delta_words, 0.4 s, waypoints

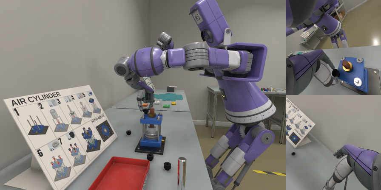R 35 12 1106, 0 100 0, -100 0 2, 96, tips 15 -12 123, 21 106 124, 4 106 125, -13 107 122. L 14 186 780, 0 100 2, -83 1 -55, 16, tips 14 -25 124, 15 -69 125, 6 -44 74, -10 -41 66. Base. Camera 350, 0 16 99, 100 0 0

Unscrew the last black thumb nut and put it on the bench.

R right 0 tipaway 0 L right 1 down 4 near 1 tipnear 1 cw 29 open 1t500500500i500501500m500500499r500500499 B500500500
